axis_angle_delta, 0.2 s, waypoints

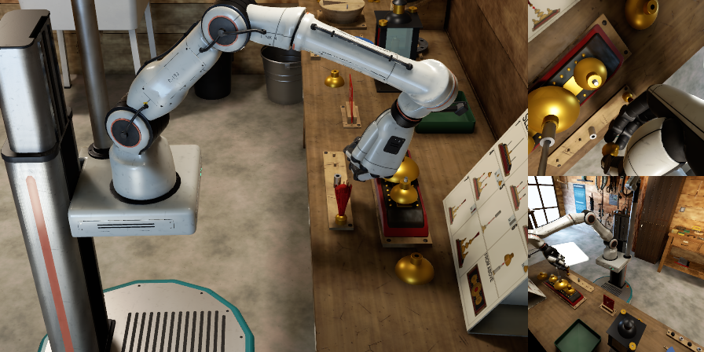R 570 -67 154, -32 82 -47, -26 -55 -79, 17, tips 21 46 176, 34 84 178, 9 85 178, -15 60 80, -31 59 72. Base. Camera 325 -1452 1040, 1 82 -57, 100 -2 -1

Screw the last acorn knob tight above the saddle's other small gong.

position: 1.0 0.0 0.4; rotation: 0.48 -0.46 0.75 16.1; gripper: 0.4; thumb: 0.1 1.6 -0.5; index: -0.2 -0.9 -0.3; middle: 0.0 -0.7 -0.3; ring: 0.0 0.0 0.0; little: 0.1 0.0 0.0
base: 0.0 0.0 0.0
